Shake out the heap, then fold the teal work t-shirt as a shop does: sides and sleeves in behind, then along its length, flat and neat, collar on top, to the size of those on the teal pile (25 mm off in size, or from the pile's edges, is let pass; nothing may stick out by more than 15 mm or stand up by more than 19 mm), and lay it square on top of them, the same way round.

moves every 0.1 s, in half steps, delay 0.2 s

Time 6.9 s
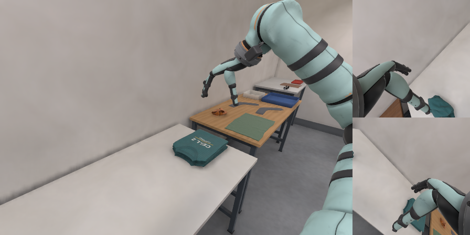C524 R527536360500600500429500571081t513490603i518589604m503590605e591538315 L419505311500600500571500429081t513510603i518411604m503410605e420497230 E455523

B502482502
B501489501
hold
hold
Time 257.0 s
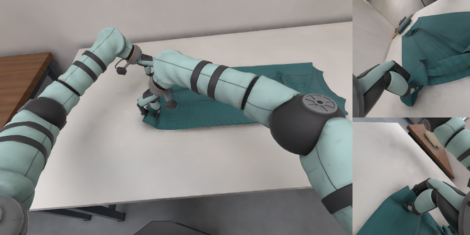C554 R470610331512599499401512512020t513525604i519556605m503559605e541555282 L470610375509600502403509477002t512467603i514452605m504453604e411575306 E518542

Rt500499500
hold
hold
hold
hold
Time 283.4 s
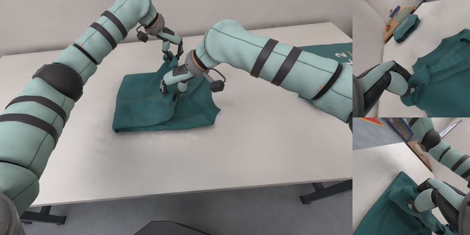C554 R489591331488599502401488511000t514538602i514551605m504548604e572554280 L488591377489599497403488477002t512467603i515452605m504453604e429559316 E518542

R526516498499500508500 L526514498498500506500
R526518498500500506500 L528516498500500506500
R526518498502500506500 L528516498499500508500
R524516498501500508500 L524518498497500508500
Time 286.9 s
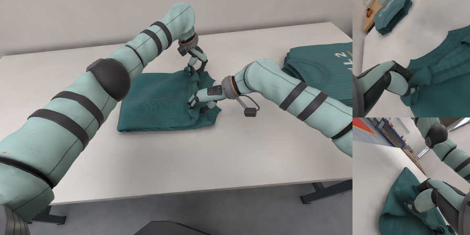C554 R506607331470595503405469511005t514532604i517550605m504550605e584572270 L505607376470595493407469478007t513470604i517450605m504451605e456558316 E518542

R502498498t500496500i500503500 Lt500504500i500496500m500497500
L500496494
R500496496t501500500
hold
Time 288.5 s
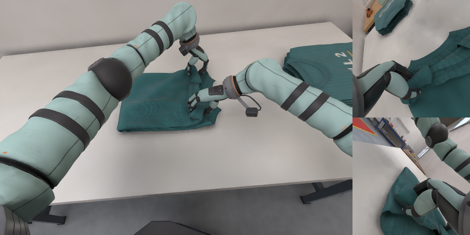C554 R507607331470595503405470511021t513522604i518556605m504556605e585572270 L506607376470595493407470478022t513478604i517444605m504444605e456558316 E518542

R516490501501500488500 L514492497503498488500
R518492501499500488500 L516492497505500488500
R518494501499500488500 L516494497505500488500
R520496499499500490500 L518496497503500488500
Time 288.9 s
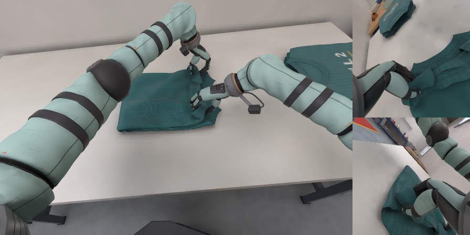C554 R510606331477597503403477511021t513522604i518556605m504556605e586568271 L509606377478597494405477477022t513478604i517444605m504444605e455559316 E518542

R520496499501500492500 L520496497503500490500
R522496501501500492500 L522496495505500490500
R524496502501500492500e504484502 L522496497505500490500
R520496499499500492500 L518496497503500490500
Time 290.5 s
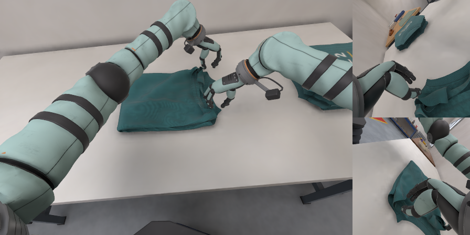C554 R520599331494600501401494511021t513522604i518556605m504556605e590558272 L520599378499600500403499476022t513478604i517444605m504444605e454560316 E518542

hold
R500496498
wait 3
R492496497 L494494496500500498500t500501500i500498500m500499500
R484496499 L490490495500502496500t500506500i500493500m500493500
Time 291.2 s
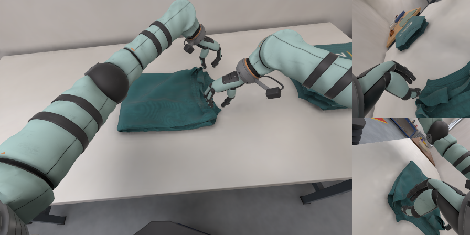C554 R521599331494600501401494511021t513522604i518556605m504556605e590557272 L520599378500600500403500476022t513478604i517444605m504444605e454560316 E518542

R476496498500500498500 L486486495503502492500t500512500i500487500m500488500
R468494498 L484484497503502490500t500516500i500483500m500485500
R466494498500500498500 L484486497503504488500t500519500i500482500m500483500
R468496498500500496500 L482488497503504490500t500517500i500485500m500484500
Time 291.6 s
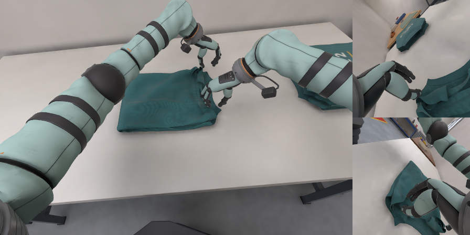C554 R517599332495600501401495511021t513522604i518556605m504556605e587557273 L518598378503600501403503477032t513483605i518438605m503438605e450561316 E518542

R470496498 L482490497503502490500i500490500
R470496498500500498500 L484492497503502490500m500494500
R472496498 L486494497503504490500
R472498498500500498500 L486496499503504488500
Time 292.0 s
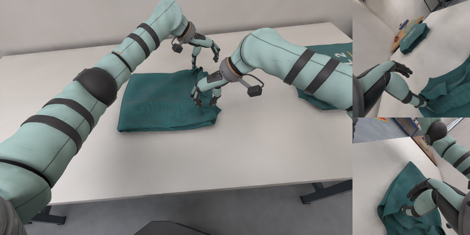C554 R510599332497600500401497511021t513522604i518556605m504556605e582556276 L515596379511599502403511480072t513503605i518418605m503419605e445564316 E518542

R472500498 L486496499503502488500
R472504498 L484500499501502490500
R474508498500500498500 L486502497501504492500
R474512498 L488506497503504492500
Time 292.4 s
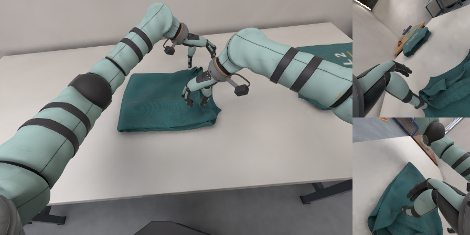C554 R504599333498600500401498511021t513522604i518556605m504556605e577556278 L512595379519598504404520482075t513505605i518417605m503417605e441567315 E518542

R474516498 L488508499503502490500
R478518499 L488508499503502490500
R482516497 L490508499503502492500
R488510497 L494504498
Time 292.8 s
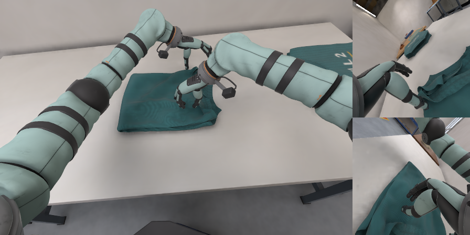C554 R497603334499600499401500511021t513522604i518556605m504556605e570558280 L509598380527596504405527485075t513505605i518417605m503417605e438570314 E518542

R494502498502500498500 L498502496500500498500
hold
L500496496
R502498496
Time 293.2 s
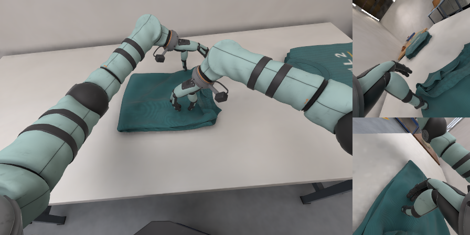C554 R495605334500600500401500511021t513522604i518556605m504556605e568558280 L508599380530595504406531486075t513505605i518417605m503417605e438572314 E518542

hold
hold
hold
hold
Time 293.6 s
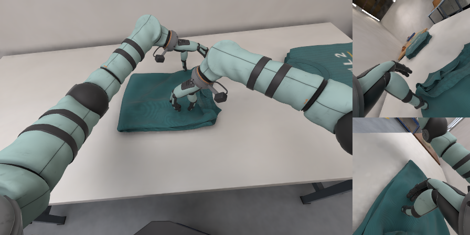C554 R495605334500600500401500511021t513522604i518556605m504556605e568559280 L508599380530595504406531486075t513505605i518417605m503417605e438572314 E518542

hold
L504496498
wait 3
R500498496
R500502496
R502504498
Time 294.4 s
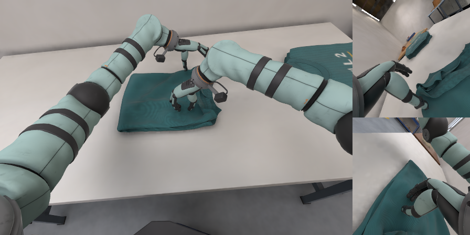C554 R495605334500600500401500511021t513522604i518556605m504556605e568559280 L508599381530595504406531486075t513505605i518417605m503417605e438571314 E518542

R502506498
R502506496
R502506496e498500502
R502506496
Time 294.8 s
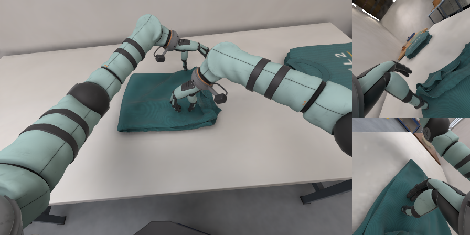C554 R495607334500600500401500511021t513522604i518556605m504556605e568560280 L508599381530595504406531486075t513505605i518417605m503417605e438571314 E518542

R500504498
R500504498500502502500
R502506496
R502506496500500500500
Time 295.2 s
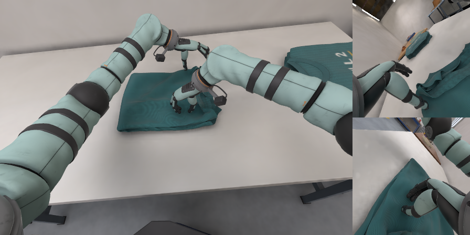C554 R495609334500600500401500511021t513522604i518556605m504556605e568560280 L508599381530595504406531486075t513505605i518417605m503417605e438571314 E518542

R502506496
R502506496
R502506496
R502508498
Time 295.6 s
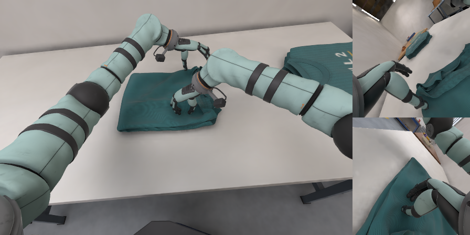C554 R495610334500600500401500512021t513522604i518556605m504556605e568561280 L508599381530595504406531486075t513505605i518417605m503417605e438571314 E518542

R502496498i499501500
Rm500501501
hold
hold
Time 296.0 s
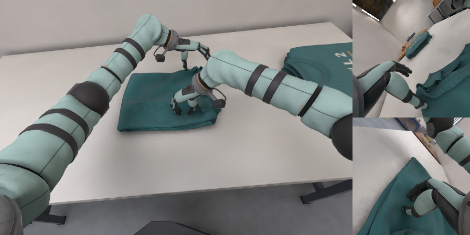C554 R495611334500600500401500512021t513522604i518556605m504556605e568561280 L508599381530595504406531486075t513505605i518417605m503417605e438571314 E518542

Ri500500501
hold
hold
Rm499500501 L500500496
Rt500500501 L500504496
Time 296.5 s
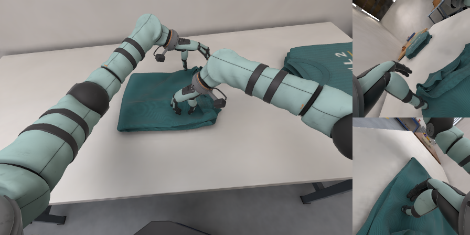C554 R495611334500600500401500512021t513523604i517556606m504556605e568561280 L508599381530595504406531486075t513505605i518417605m503417605e438571314 E518542

R502500496i501500500 L502510496
L502514496
R502502498i501501499 L502514496
Rm501501500 L502514498
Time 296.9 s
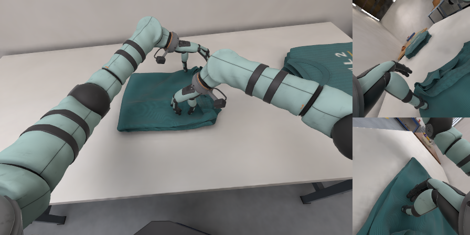C554 R495611334500600500401500512020t513523605i518556606m503556606e568561280 L508602380530595504406531486075t513505605i518417605m503417605e439572314 E518542

L502512498
Ri500501500 L504508496
Rt500500499 L504504496502500500500
L504502496
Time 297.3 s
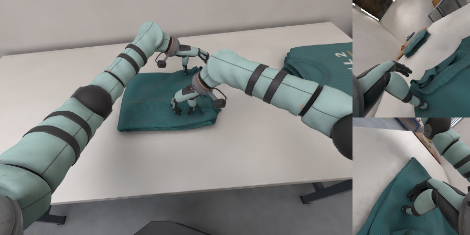C554 R495611334500600500401500512021t513523605i518556605m504556605e568561280 L508605381530595504406531486075t513505605i518417605m503417605e440573313 E518542

Rt500499499 L508500497
L512500499
L514500499
Ri499500501 L518498497
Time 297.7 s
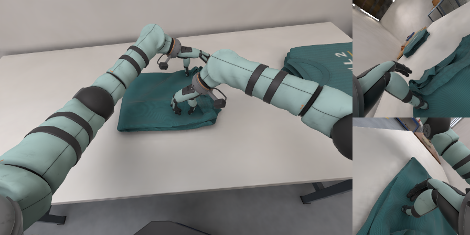C554 R495611334500600500401500512021t513523604i518556605m504556605e568561280 L510606381530595505406531486075t513505605i518417605m503417605e442574313 E518542

Rt500501500m500499499 L518496497
Rt501506499i500497499m500497499 L516496499
Rt501511498i500494498m500496499 L516496499
Rt501508498i500495498 L516496497
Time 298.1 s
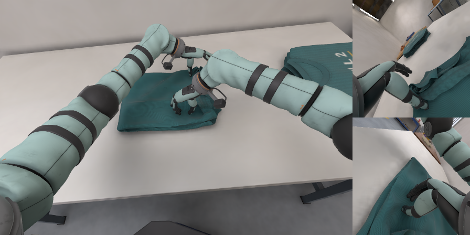C554 R495611334500600500401500512019t513523604i517556605m504555605e568561280 L514606381530595505406531486075t513505605i518417605m503417605e445573313 E518542

Rt500504499i500498500 L516496497
Rt500499501i500501501 L514496499
Rt499496501i500502501m500500501 L514496497
L516496497
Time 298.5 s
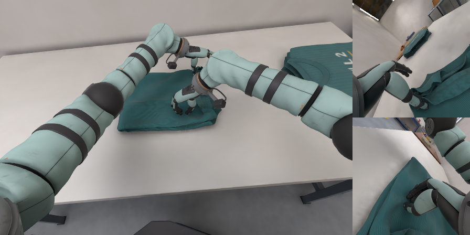C554 R495611334500600500401500512009t514531602i518552604m504553604e568561280 L517606381530595505406531486076t513505605i518417605m503417605e447572313 E518542

L516496497
Rt500497501 L514496497t500499500
L512496497
L510496497
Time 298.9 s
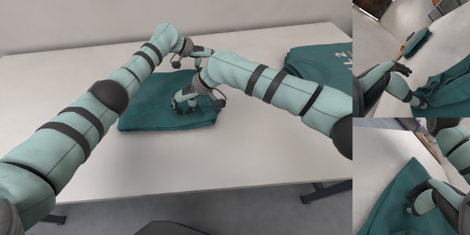C554 R495611334500600500401500512012t513528603i517552605m504553605e568561280 L520606381530595504406531486076t513505605i518417605m503417605e451570314 E518542

Rt500498501i500502501 L506496496
hold
hold
hold
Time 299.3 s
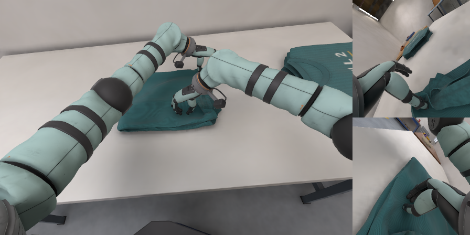C554 R495611334500600500401500512013t513527604i517552605m504553605e568561280 L522606382530595505406531486075t513505604i518417605m503417605e454568314 E518542

Ri500501500
hold
L498496494
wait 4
L503496492
L507494490
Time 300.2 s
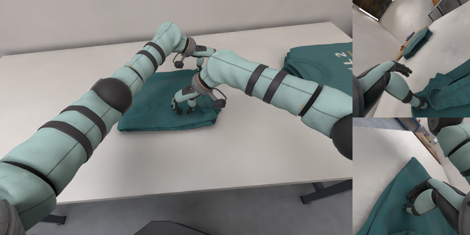C554 R495611334500600500401500512013t513527604i517552605m504553605e568561280 L522606382530595505406531486075t513504605i518417605m503417605e454569314 E518542

L509494487
L511494485
L513494485
L513494487
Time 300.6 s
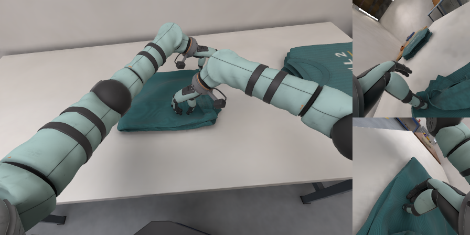C554 R495611334500600500401500512013t513527604i517552605m504553605e568561280 L523606380530595505406531486075t513504605i518417605m503417605e453570313 E518542

L513496485
L513496483
L513496483
L513498483
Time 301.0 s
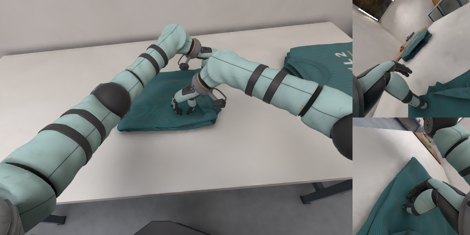C554 R495611334500600500401500512013t513527604i517552605m504553605e568561280 L527606377530595505406531486075t513504605i518417605m503417605e452572313 E518542

L511496487
L509494491
L506492492
L504488494
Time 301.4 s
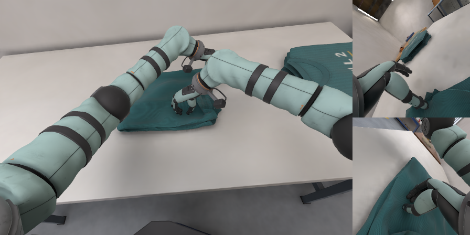C554 R495611334500600500401500512013t513527604i517552605m504553605e568561280 L529606375530595505406531486075t513504605i518417605m503417605e451573312 E518542

L502484496
L502480496
L502476496
L500474496
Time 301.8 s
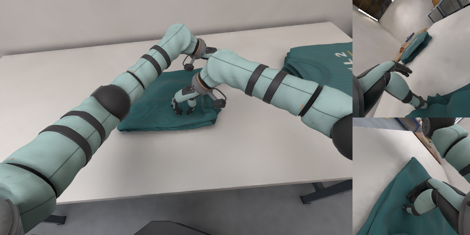C554 R495611334500600500401500512013t513527604i517552605m504553605e568561280 L530603374530595505406531486075t513504605i518417605m503417605e451573313 E518542

L500478496
L500484496
L500490496
hold
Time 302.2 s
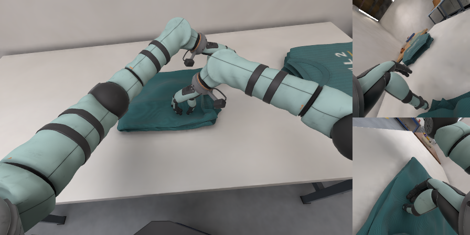C554 R495611334500600500401500512013t513527604i517552605m504553605e568561280 L530599374530595505406531486075t513504605i518417605m503417605e451571313 E518542

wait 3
L500496498
hold
hold
R500490498 L488490497t500497500i500502500m500502500
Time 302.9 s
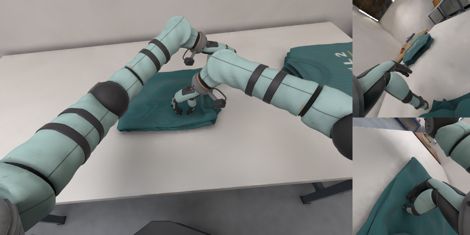C554 R495611334500600500401500512013t513527604i517552605m504553605e568561280 L530599374530595505406531486075t513504605i518417605m503417605e451571313 E518542

R498480498t500495501i500504501m500503501 L474482498498498502500t500492500i500508500m500508500
R496468496t500490501i500509501m500509501 L458476499498496506500t500488500i500511500m500512500
R494460496t500488500i500512500m500512500 L448472501499496508500t500489500i500511500m500512500
R492462496t500490500m500510500 L442474500498498506500t500498500i500501500m500501500
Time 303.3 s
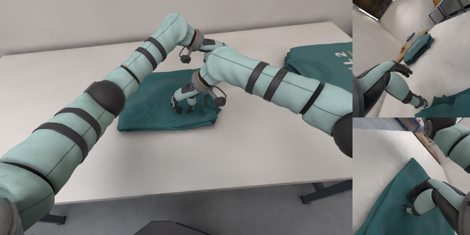C554 R495607334500600500401500512020t513523605i517556606m504555606e568559280 L524596375528596504405529484061t513497605i518424606m503424606e446570314 E518542

R492468496 L440482498498498506500t500488499i500507500m500504499
R490474495500500498500 L440490496498496506500t500497500i500503500m500503500e458492499
R486478495500500496500 L440496494498496506500t500492499i500506499m500505499
R484480495 L440498496498498506500t500502500i500501500m500501500
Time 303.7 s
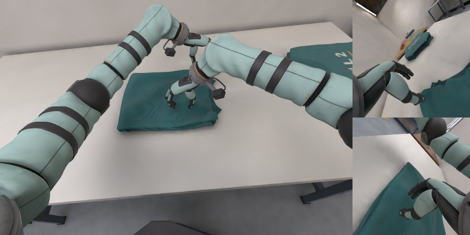C554 R493601333500600500401500512039t513514605i517565605m504565606e567555281 L511593376524597504405524482044t513488604i518431606m503430605e436569314 E518542

R482480495500500498500 L440498496498498506500m500501500
R480482495498500498500 L440498494499498508500
R478484495500500496500 L438498494498498506500
R476488494 L436500494498498506500
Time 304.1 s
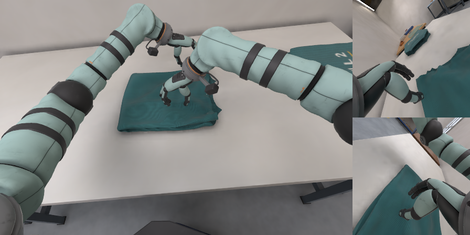C554 R489598333502600500401503512040t513513605i517565605m504565606e564553282 L499593377520598504404520480044t513488604i517432606m503432605e429569314 E518542

R476490494500500498500 L440500494498496506500
R478492495 L452500493m500499500
R484494495500500498500 L466500494500498504500
R494496496 L482498495500500504500
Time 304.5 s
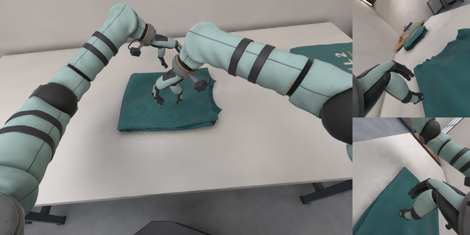C554 R483596333505600499401505511040t513513605i517565605m504565606e558550283 L484594377516599503404516477045t513489604i517432606m503432605e418569311 E518542

hold
hold
hold
B500501500
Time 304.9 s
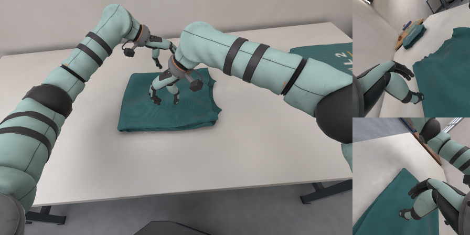C554 R482596333505600499401506511040t513513605i517565605m504565606e557550283 L482594377514599503404514477045t513489604i517432606m503432605e417569311 E518542

B497509500
B493523500
B488536500
B486544500
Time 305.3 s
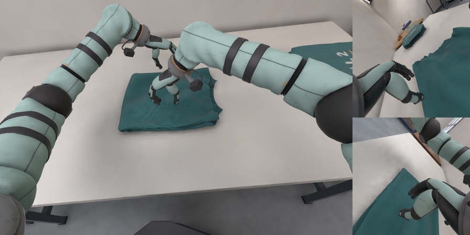C554 R481595333505600499401505511040t513513605i517565605m504565606e554550283 L481594376513599503404513477045t513489604i517432606m503432605e414569311 E518542

B486545500
R500498498 B488539501
B492526501
B496511500
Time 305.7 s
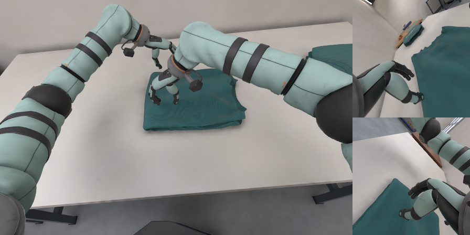C554 R483596333506600499401506511040t513513605i517565605m504565606e559550283 L483594377515599503404515477045t513489604i517432606m503432605e419569311 E518542

hold
hold
hold
hold
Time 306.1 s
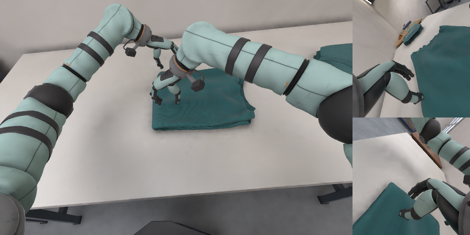C554 R482595333505600499401505512040t513513605i517565605m504565606e556550283 L482594377513599503404514477045t513489604i517432606m503432605e416569311 E518542

hold
hold
hold
hold
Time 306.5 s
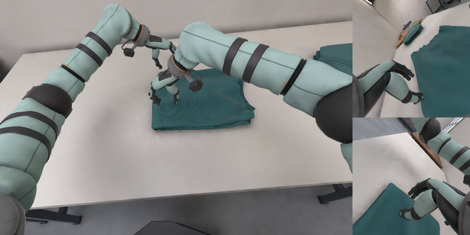C554 R482596333506600499401506511040t513513605i517565605m504565606e557550283 L482594377514599503404514477045t513489604i517432606m503432605e417569311 E518542

hold
R490498493t500499500i500501501m500501500 L490498495500500502500t500499500
R481500489500500502500 L480500493500500504500t500495500i500503500m500501500
R471504486i500501500 L473506488500500504500t500499500i500501500m500502500
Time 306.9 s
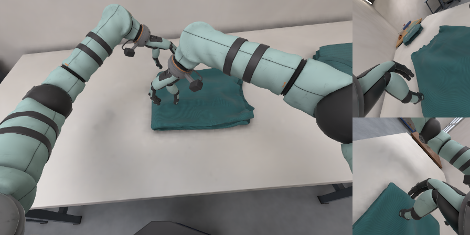C554 R481596333505600499401506512040t513513605i517566605m504565606e556550283 L481594376513599503404513477045t513489604i517432606m503432605e416569311 E518542

R467508486502500504500 L471512488498500506500t500495500i500503500
R471510488502500504500 L473514490497500508500t500501500i500500499
R477514489502500504500 L477518490497500508500
R483520491 L483524491i500499500
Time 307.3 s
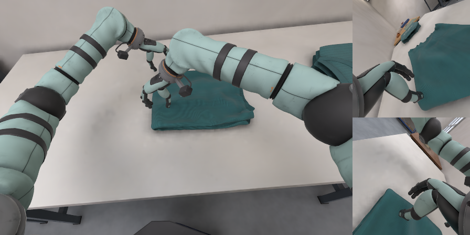C554 R474598331503600499401503511041t513512605i518567605m504566606e552552283 L475597375509600502403509477039t513486605i517435605m503433605e412569309 E518542

R486524493 L486526493
R492522494 L490524493
R496518496 L496518494
R500508496 L500508496
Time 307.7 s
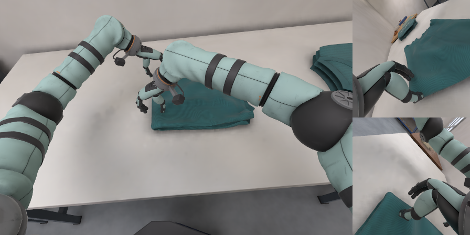C554 R471603330502600500401502512041t513512605i518567605m504566606e549555283 L471603374507600501403507477042t513487604i517433605m503433605e410572307 E518542

R502500496
hold
hold
hold
R502500496 L500500496
